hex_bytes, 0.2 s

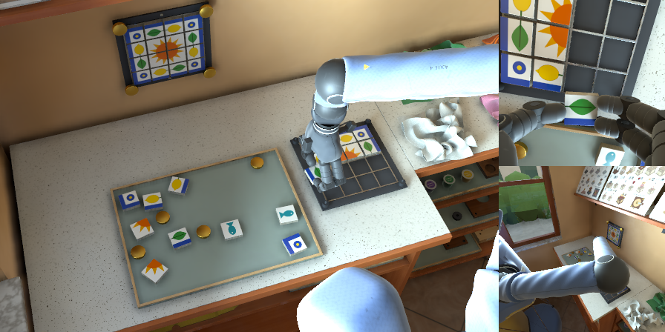R 183 1310 927, -1 100 -1, 42 0 -91, 35, tips 0 -31 159, 15 27 160, -15 27 161. Base. Camera 1358, 1 81 59, 100 -1 0

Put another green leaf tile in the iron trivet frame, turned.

90A7C98447FD80C8F5DCB800800800800800800800800800800800800
